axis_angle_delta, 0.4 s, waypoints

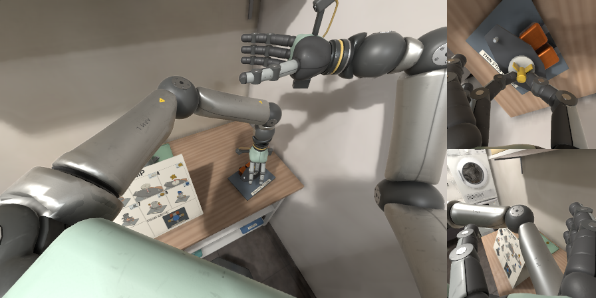R 474 86 603, -23 97 -7, 97 23 -2, 126, tips 0 -75 145, 23 74 147, 0 74 147, -23 74 147. L 578 19 110, 0 -1 -100, 97 24 0, 9, tips 0 14 145, 23 -82 143, 0 -13 147, -23 -82 143. Base. Camera 130 24 732, 62 21 -76, 32 -95 0

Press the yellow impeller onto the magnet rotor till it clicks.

right position: 0.0 0.0 0.0
left position: 0.0 -0.1 -0.5; gripper: 0.0; thumb: 0.0 -3.2 -2.0; index: 0.0 -0.2 0.0; middle: 0.0 4.6 -3.4; ring: 0.0 -0.2 0.0
base: 0.0 0.0 0.0
